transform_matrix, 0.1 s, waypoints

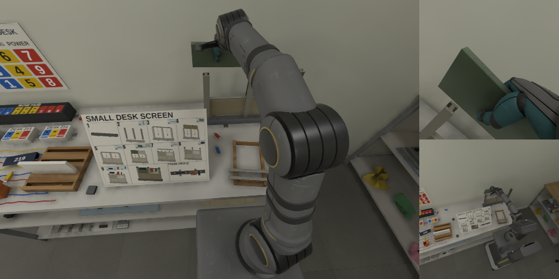R 606 88 363, 26 4 -96, 96 -5 26, 8, tips 13 29 105, 18 49 106, 3 50 105. Base. Camera 13 152 694, 59 -4 -81, -6 -100 0
matrix: 0.036 0.965 0.261 0.606 0.998 -0.049 0.045 0.088 0.056 0.259 -0.964 0.363; gripper: 0.008; thumb: 0.013 0.029 0.105; index: 0.018 0.049 0.106; middle: 0.003 0.050 0.105
base: 0.000 0.000 0.000

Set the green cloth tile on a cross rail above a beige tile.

matrix: 0.037 0.966 0.256 0.607 0.998 -0.049 0.040 0.089 0.051 0.254 -0.966 0.363; gripper: 0.000; thumb: 0.015 0.038 0.102; index: 0.017 0.041 0.104; middle: 0.004 0.049 0.104
base: 0.003 -0.021 0.000
